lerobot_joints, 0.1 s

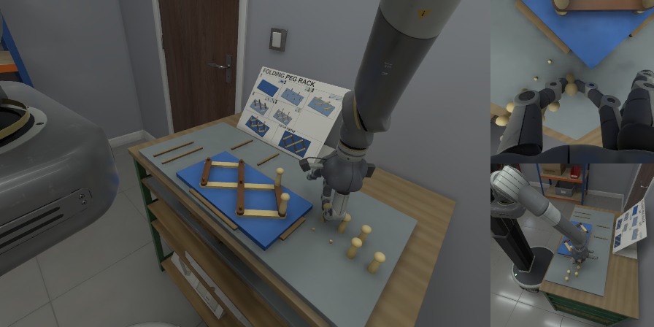R joints 51 63 32 97 -60 39 -33, 574 -237 62, 5 4 -100, 85 53 6, 8, tips 0 -19 175, 30 117 164, 0 12 177, -30 118 163. Torso joints 925. Base. Camera 67 -306 493, 69 46 -56, 59 -80 6
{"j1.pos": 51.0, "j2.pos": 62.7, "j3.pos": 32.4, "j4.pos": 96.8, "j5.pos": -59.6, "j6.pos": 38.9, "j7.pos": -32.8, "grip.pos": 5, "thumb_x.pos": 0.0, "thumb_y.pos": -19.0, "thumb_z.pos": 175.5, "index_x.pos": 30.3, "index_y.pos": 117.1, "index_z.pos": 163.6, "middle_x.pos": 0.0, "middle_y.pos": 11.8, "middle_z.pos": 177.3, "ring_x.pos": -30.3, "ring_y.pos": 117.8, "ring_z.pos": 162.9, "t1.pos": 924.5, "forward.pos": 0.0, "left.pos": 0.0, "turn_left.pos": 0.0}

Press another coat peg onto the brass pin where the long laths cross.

{"j1.pos": 51.1, "j2.pos": 62.5, "j3.pos": 32.4, "j4.pos": 96.9, "j5.pos": -59.6, "j6.pos": 39.0, "j7.pos": -32.9, "grip.pos": 0, "thumb_x.pos": 0.0, "thumb_y.pos": 0.0, "thumb_z.pos": 166.1, "index_x.pos": 30.3, "index_y.pos": 111.8, "index_z.pos": 167.9, "middle_x.pos": 0.0, "middle_y.pos": -16.9, "middle_z.pos": 161.7, "ring_x.pos": -30.3, "ring_y.pos": 111.2, "ring_z.pos": 168.0, "t1.pos": 924.6, "forward.pos": 0.0, "left.pos": 0.0, "turn_left.pos": 0.0}
